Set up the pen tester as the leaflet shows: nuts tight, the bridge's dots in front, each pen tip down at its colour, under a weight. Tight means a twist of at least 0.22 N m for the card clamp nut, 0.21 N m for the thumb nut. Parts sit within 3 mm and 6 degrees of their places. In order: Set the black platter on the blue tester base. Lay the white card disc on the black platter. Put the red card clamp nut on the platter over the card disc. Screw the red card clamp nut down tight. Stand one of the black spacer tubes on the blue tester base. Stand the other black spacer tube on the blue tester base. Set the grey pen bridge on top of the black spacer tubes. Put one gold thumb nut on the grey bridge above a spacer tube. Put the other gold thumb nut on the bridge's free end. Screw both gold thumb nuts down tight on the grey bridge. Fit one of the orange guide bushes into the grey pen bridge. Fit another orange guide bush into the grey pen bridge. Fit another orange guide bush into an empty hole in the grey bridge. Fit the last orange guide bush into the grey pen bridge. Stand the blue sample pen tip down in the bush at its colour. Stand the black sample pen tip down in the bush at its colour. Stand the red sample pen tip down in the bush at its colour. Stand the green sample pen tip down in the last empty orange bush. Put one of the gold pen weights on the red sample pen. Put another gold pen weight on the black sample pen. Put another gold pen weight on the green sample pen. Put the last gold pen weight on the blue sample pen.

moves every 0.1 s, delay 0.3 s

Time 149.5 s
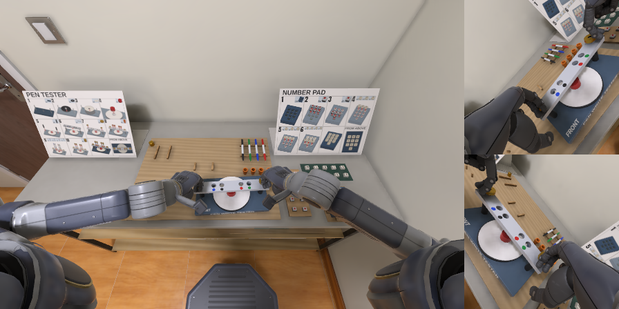C552 R530637318500600501461499592032t515520624i523569625m505565622r490540566l479539560e609603258 L466637314500600501470501404034t515480625i524429625m507432623r490460566l479461559e381582273 E500552

R497503517m501511503 L506503517i500486503
R506500516m500502500 L515502511i501483503
R513499511m499497499e507491500 L521500502i502486502
R517499506m499496499 L523499495i502493500
R518499505 L520499493i502499500
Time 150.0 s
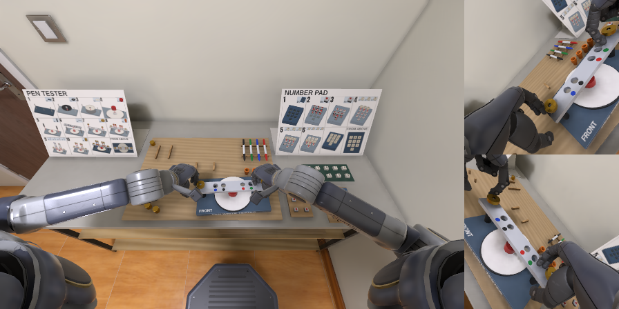C552 R525637321500600500460500592040t515520624i523573625m507578627r490540566l479539560e605606265 L464637321500600500472500404037t515480625i522429625m506426626r490460566l479461560e381578271 E500552

R518500504m500494498 L518499492i500505499e513507516
R519500500m500495498 L516499488i500507499m501504499e511506513
R519500495i499494500m500499500 L512499484m501506499e507506507
R513500487i499492499 L503500483i500503500m501507499
R504500482i499490499 L494500485m500506499
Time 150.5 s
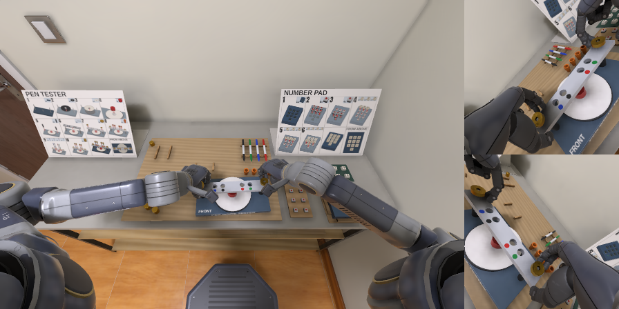C552 R532638325500600500460500592041t515520624i525579626m506573625r490540566l479539560e609602261 L474638319500600500472500404043t515480625i524422626m506422626r490460566l479461560e388584280 E500552

R493499481i500492499 L486500490m500502499
R486499484i501494499 L481500496
R481500487 L478500502
R479501491i502503501 L475501508m497501500
R477501494i501504501m501501500 L476502512m497495502
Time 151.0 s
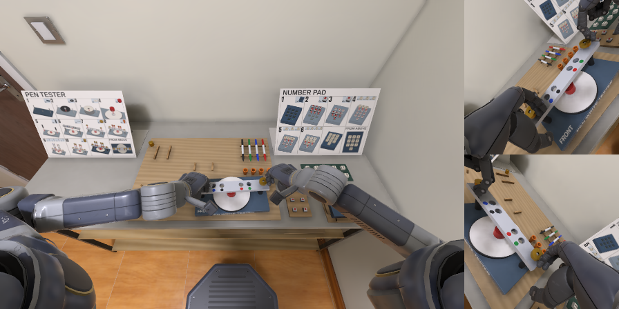C552 R535637320500600500461500592036t515520624i522568625m506573625r490540566l479539560e610601254 L472637313501600500470500404038t515480625i524427626m508427625r490460566l479461560e385584278 E500552

R475502496i500504501m501505501 L480503514m498491503
R479503504i500503500m502511503 L486503518m499492503e497489500
R486503512m502512503 L495503521i500491502m500497501
R496503517m502512503 L506502517i500487502m501500500
R506502516i500501500m501507502 L516501511i501484502
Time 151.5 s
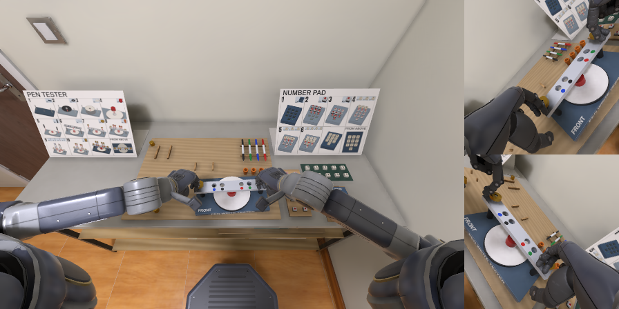C552 R526637318500600501461499592034t515520624i524571625m505566623r490540566l479539560e606606260 L463637317500600500471500404033t515480625i524435624m505427625r490460566l479461560e379579271 E500552

R513500511m500499500 L522500502i501487501
R517499506m499496499 L523499495i502493500
R518499505m499495499 L520499493i501499500
R517499504m499493499 L518499492i500505500
R518500500i498496500m499494499e511491489 L515499488i500507500m501504499e511506512
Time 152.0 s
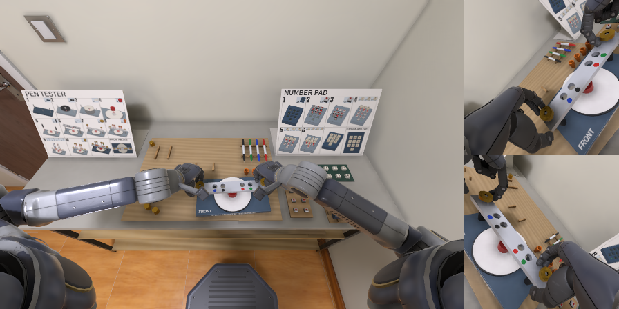C552 R527638323500600500460500592041t515520624i524573625m508579626r490540566l479539560e605606263 L468638321500600500472500404041t515480625i523420626m506426626r490460566l479461560e383579275 E500552

R519500495i498493500m500499500 L511499485m501506499e507504507
R513500487i498491499 L504500483m500507498e500503499
R504500481i499490499 L494500484m499506498e494500491
R493499482i500492499m500501500 L486500490m499504499e488494486
R486499485 L481500496
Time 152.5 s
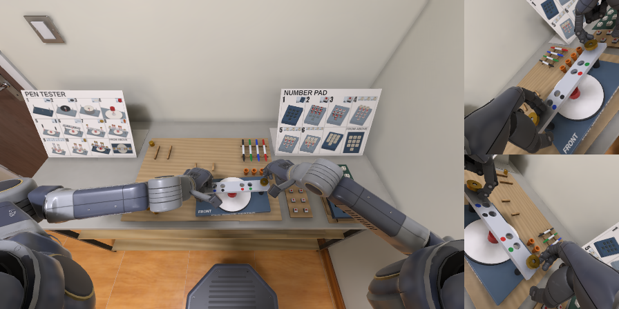C552 R536638324500600500460500592040t515520624i523577626m506572625r490540566l479539560e610602257 L475638316500600500471500404040t515480625i524426626m507425626r490460566l479461560e388584282 E500552

R481500487 L477501502
R479500491i502503500 L475501508m498500500
R476501494i502505500 L478502511m499494502
R474502496i501505501m501506502 L482503514m499492502
R479502504m502512504 L487503518m499493502
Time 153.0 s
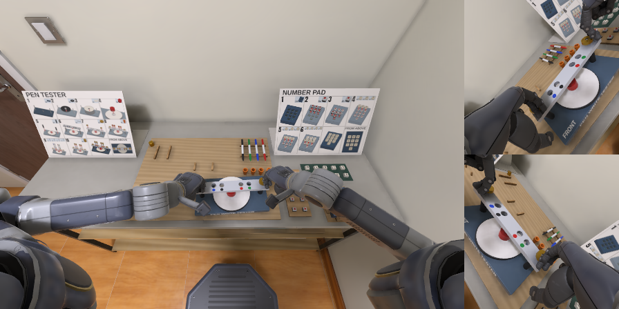C552 R532637319500600501461499592034t515520624i523567625m505571625r490540566l479539560e608604255 L468637314500600500470501404034t515480625i524426626m507435623r490460566l479461560e382581276 E500552

R485503512m502513504 L494502521i500490501m500497501
R495503516m502513503 L505502518i500486502
R506502516m500505501 L515502512i501484502m501501500e511504520
R514500512m499498499 L522500502i502487502e513507521
R516499506m499497499 L522498495i502493501e513508518
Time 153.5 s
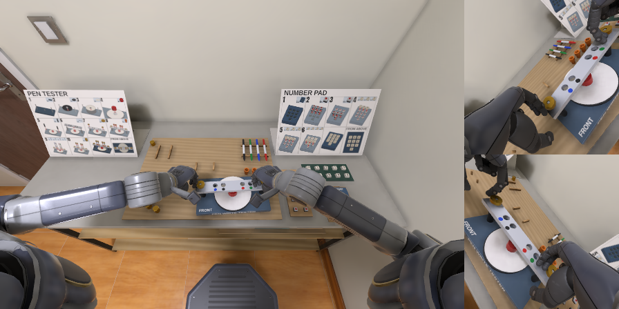C552 R524638320500600500460500592039t515520624i524573626m507575626r490540566l479539560e604608263 L463638321500600500471500404034t515480625i522436624m506426626r490460566l479461560e380576272 E500552

R511499502m499496499 L512498495i501499500
Rm499494499 L504499497i500505500
Li500507499
Rm500494499
Ri499499499m500493498 L503500498i499504500m500504499
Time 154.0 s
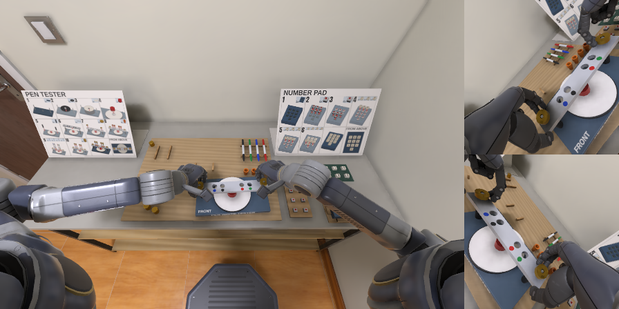C552 R528638324500600500460500592041t515520624i525574626m506577626r490540566l479539560e605606262 L469638321500600500472500404043t515480625i524420626m506424626r490460566l479461560e385579279 E500552

R504500499 L505500498i499504500
R507500501i498498499m500493498 L508499497m501504499
R511499502m500493499 L512499495i500503499m501504499
R514499501m500495499 L514500491m501505499
R517500496i499494500m500499500 L512500486i500499500m500506498
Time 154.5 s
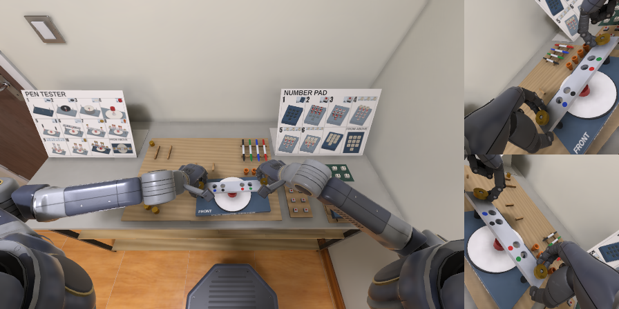C552 R529638325500600500460500592040t515520624i524575625m506575625r490540566l479539560e606606261 L471638321500600500472500404040t515480625i524426626m506425626r490460566l479461560e386579279 E500552

R516500489m500503501 L507499482m500507498
R508499483i500492500m500504501 L498499482
R499499480i500494499 L489500486
R488499482 L482501494e485489484
R479500485i501498500 L476501502m499500500
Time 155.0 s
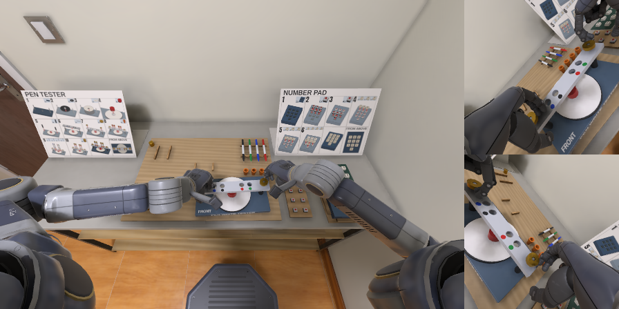C552 R536638324500600500460500592038t515520624i522574626m506571625r490540566l479539560e608604255 L475638315500600500471500404037t515480625i524427625m507429624r490460566l479461560e388583282 E500552

R475500489i502502501 L472501508m499498501
R473501493i502504501m501501500 L473502512m499494503
R473502499i501504500m501506502 L480503517m499492503
R479503508m502510503 L488503521i500494501m499494502
R486502516i500502500m502511503 L497502523i500489502m500498501
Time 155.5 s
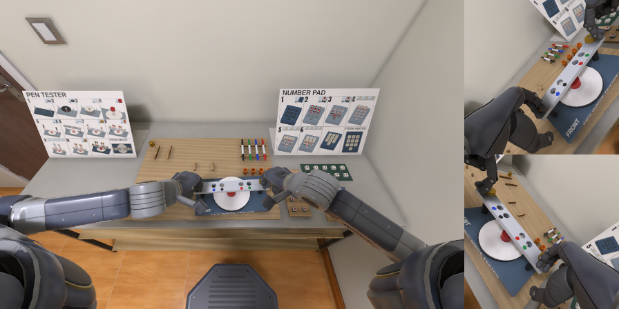C552 R530637318500600501461499592033t515520624i523569625m504566623r490540566l479539560e606607255 L466637315500600500470500404033t515480625i524430625m507433623r490460566l479461560e380578275 E500552

R492502519m502509502e492500520 L505501522i501486502e507497516
R501500517m500501500 L515500515i502488502m500500499e511501521
R511499514m499498500 L520499506i501499500m500500499e513506521
R518499510 L521498497i500504500e514510519
R519499506 L519498492e513510516
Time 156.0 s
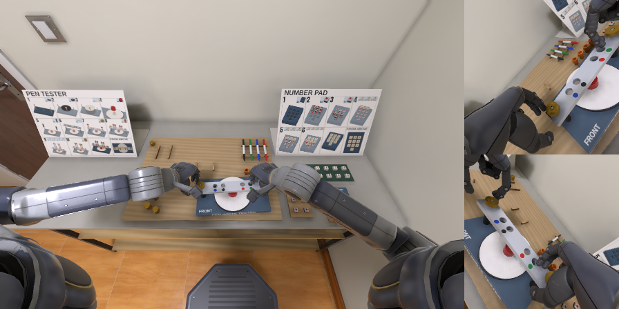C552 R522638322500600500460500592039t515520624i524573625m507576626r490540566l479539560e601610264 L464638323500600500471500404039t515480625i523426626m506426626r490460566l479461560e381574274 E500552

R513499499m500499500 L511499490e506507507
R507499493 L503500491e501503500
R507500495 L503501491e502503501
R512500498 L508500490
R516500496i499495500 L510500487m500503500
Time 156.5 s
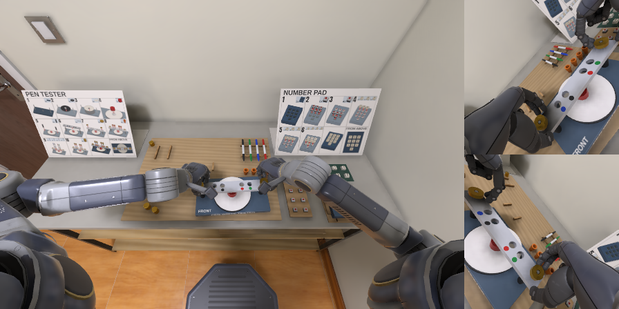C552 R529638327500600500460500592039t515520624i524574625m506574626r490540566l479539560e604607262 L472638322500600500471500404038t515480625i524427626m506426625r490460566l479461560e387578283 E500552

R515500490 L507499483m500505500
R509500484i498492499 L498499482
R500500480i499490499 L489499485m500505499
R489499481i500490499 L482500493
R479499484i501494499 L476501501m499503499e483484482
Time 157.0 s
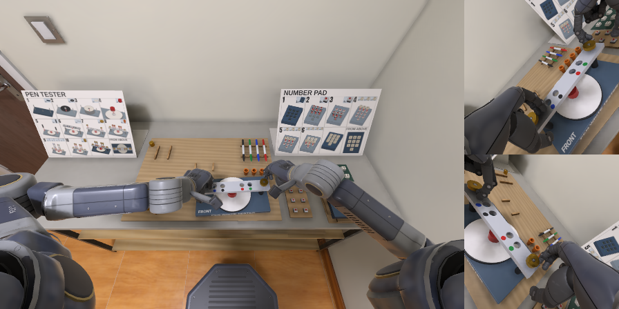C552 R536638324500600500461500592041t515520624i524579626m506573626r490540566l479539560e607606254 L475638315500600500471500404039t515480625i524427626m507426626r490460566l479461560e389581283 E500552

R474500488 L472501508
R473500493i501502500 L473501512m499495501
R474501500i501504501m501507502 L481502517m499494502
R480502509i501504501m502510503 L489502521i500493501m499496501
R486503515m501510502 L497502523i500489501m500498500
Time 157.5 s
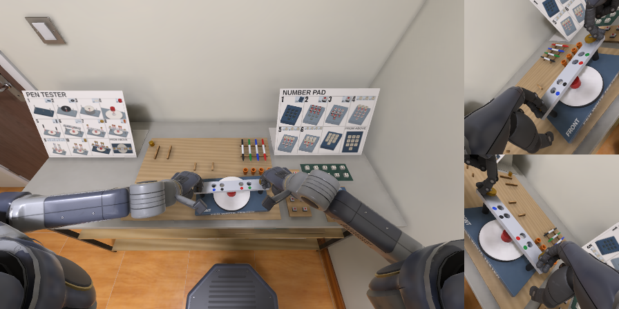C552 R529637318500600501461499592032t515520624i523568625m505566623r490540566l479539560e605608254 L466637315500600500471500404034t515480625i524431625m506432624r490460566l479461560e381576276 E500552

R492502518i500502500 L505501522i501486502
R502500517i500501500m500499500 L515500514i501489501
R512499515 L520498505i500499500e514505522
R517499510 L522498497i500503500e514506521
R518499506 L519499493i500504500
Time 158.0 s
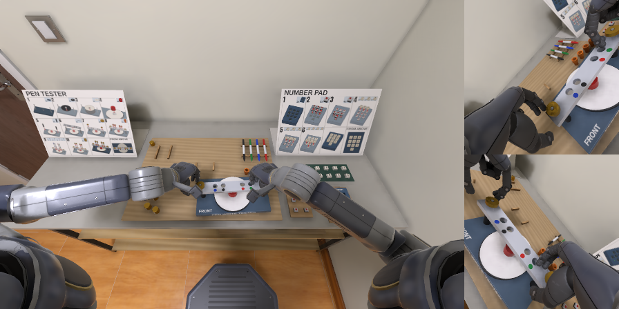C552 R522638323500600500460500592039t515520624i524573625m507576625r490540566l479539560e599612263 L464638324500600500471500404040t515480625i524424626m506426625r490460566l479461560e381572275 E500552

R513499499 L510499491
R508499494 L502499490
R508499495 L504500490
R512500498 L509500491
R515500496i499495499 L510500487m500504500
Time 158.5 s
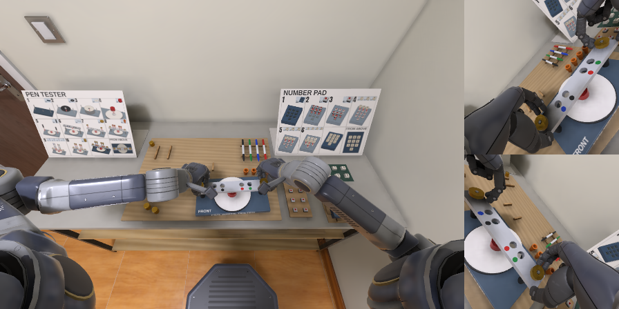C552 R529638326500600500460500592039t515520624i524574626m507574626r490540566l479539560e602609261 L472638322500600500471500404039t515480625i524426626m506426625r490460566l479461560e387576284 E500552

R516500490e510494485 L506499483
R510500484i499491499 L498499482m500505500
R500500480i499490499 L490500485m500505499
R488499480i500489499 L482500493e485489484
R479499484 L475500501e482483480
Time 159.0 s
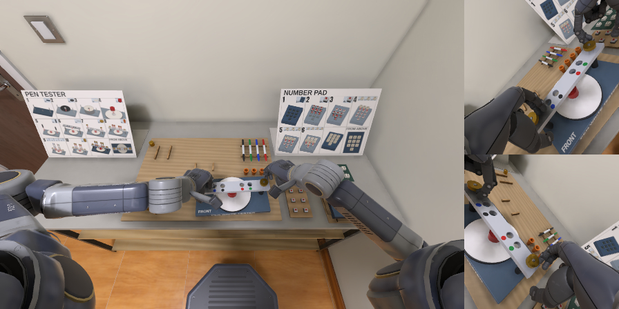C552 R536638324500600500461500592042t515520624i523579626m507574626r490540566l479539560e606607253 L475638315500600500471500404039t515480625i524426626m507425626r490460566l479461560e388580284 E500552

R474500489i502500500 L472501508e483482479
R473501493i501502500m500501500 L474502512m499495502e486483482
R474502499i500505501 L481503517m499494502
R480503508i500505501m502509502 L489502521m499496501
R486502515m501510503 L496501524i500489501m500498500
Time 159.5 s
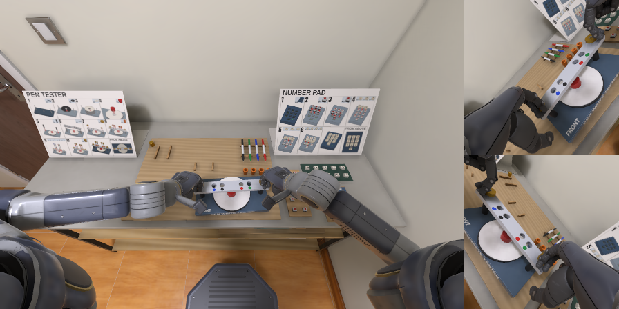C552 R529637318500600501461499592032t515520624i523568625m505567624r490540566l479539560e604610253 L466638315500600500471500404034t515480625i524430625m507432624r490460566l479461560e381575277 E500552

R492501518 L504501522i501486502
R502500518m500499500 L514500515i501486502
R511499515 L520499506i500498500
R514499509 L519498499i500503500e512506518
R513499505 L514499496i500505500e510503514
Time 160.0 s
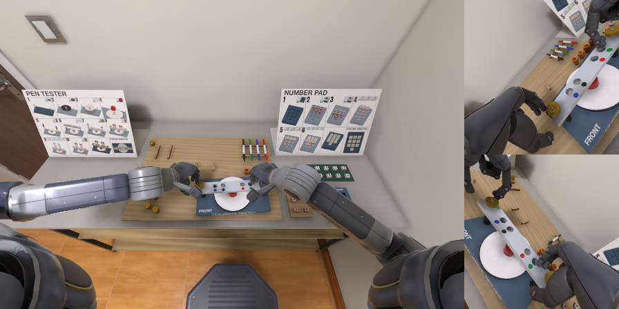C552 R522638323500600500460500592039t515520624i524573626m507576626r490540566l479539560e598613262 L464638324500600500471500404039t515480625i524424626m506427625r490460566l479461560e381570276 E500552

R507499502 L507499497i500503500e505502507
hold
hold
hold
Rt500504500i500495500m500495500 Lt500495500i500505500m500504500
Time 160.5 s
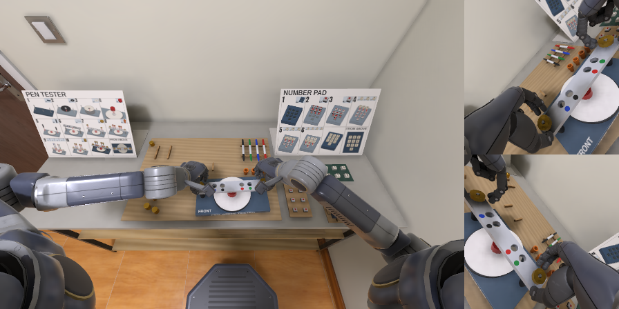C552 R527638327500600500460500592038t515520624i524573626m507574626r490540566l479539560e600611262 L471638324500600500471500404038t515480625i524427626m506426625r490460566l479461560e386573284 E500552

Rt500505500m500494500 Lt500494500i500506500m500505500
Rt500505500i500494500m500494500 Lt500494500i500506500m500505500
Rt500504500i500494500m500494500 Lt500495500i500506500m500505500
Rt500504500i500494500m500494500 Lt500500499i500506500m500505500
R501500499t500504500i500494500m499500499 Li500506500m500505500
Rt500506499i500497499m499496498 Lt500497499i500502499m500501499
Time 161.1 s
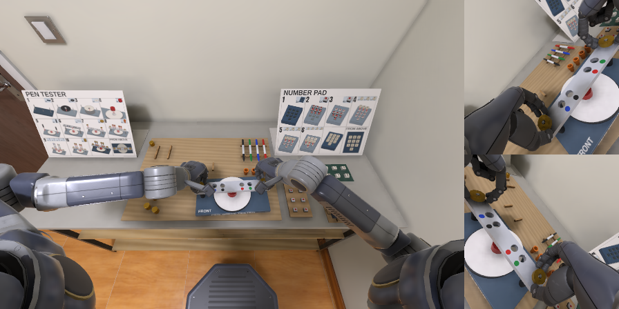C552 R527638327500600500460500592030t515524624i524569626m507569626r490540566l479539560e600611262 L471638324500600500471500404029t515476625i524432626m506431625r490460566l479461560e386573284 E500552

Rt501518495i499492497m499490496r500500498l500500498 Lt501484497i499506498m500504498r500500498l500500499
Rt502527490i498487495m500486494r500500497 Lt502472492i498511496m499509496r500500497l501500497
Rt502521493i498489496m500489496r500500497l501500497 Lt503467488i498516494m499514494r500500497
R500499499500501500500r500500497 L500499499500501500500r500500497l501499497
R500499500500506500500r500500497l501500498 L499499500500506500500i497516494m500515494r500500497
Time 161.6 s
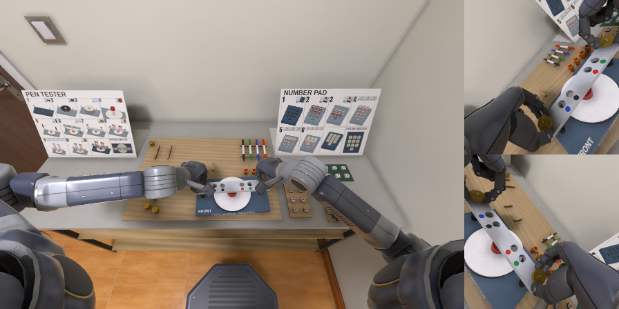C552 R527638327500600500460500592022t515527624i524564626m506566625r490540566l479539559e600611261 L471638324500600500471500404024t516474624i524437626m506435625r490460566l479461559e386573284 E500552

R500499500500512500500r500500497l500500498 L499499500500512500500r500500497l500500498
R500499499500515500500 L498499500500514500500r500500497l500500498
R501499499500515500500t503523492i497488496m499488495r500500497l500500498 L499499500500515500500
R501499500500515500500t505526490i497487495m499486494l500501498 L499499499501515500500t499469488r500499497l500499498e497477499
R501499500500516499500t506529489i497485495m499484493r500501498l500501498 L499500499501515500500
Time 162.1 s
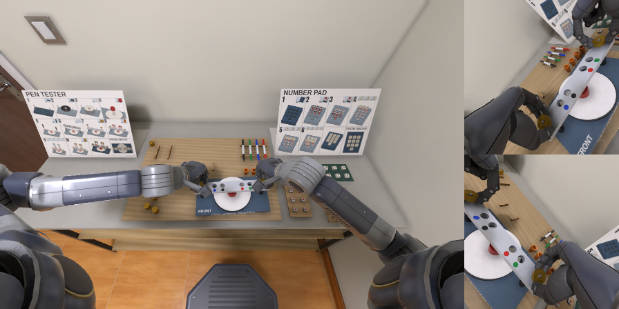C552 R527638327500600500469500595021t514528624i524563625m506566625r490540561l479539555e598613262 L471638324500600500463500407020t517472624i524438625m506436625r490460561l479460555e385571283 E500552

R502499499501516499500l500501498 L500500499500516500500
R502499499501514500500t507529489r500501499e490504508 L500499499500515500500t496470488r499499499l500499499
R502499499500509500500r499501499l500501499 L500499499500509500500
hold
Lt495470488m500513494r500499499l500500499
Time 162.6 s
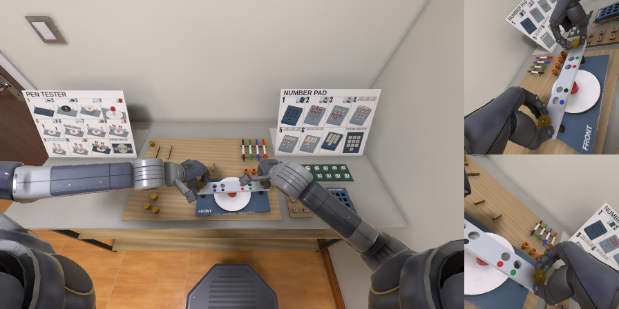C552 R527638327500600500497500600021t512528624i524563625m506566625r490541558l479541552e591618263 L471638324500600500439500421020t520472624i524437625m506436625r491459557l479459552e383559282 E500552

Rt508529489r500502499
R501499499500500500500
hold
Lt494470488r500499500
hold
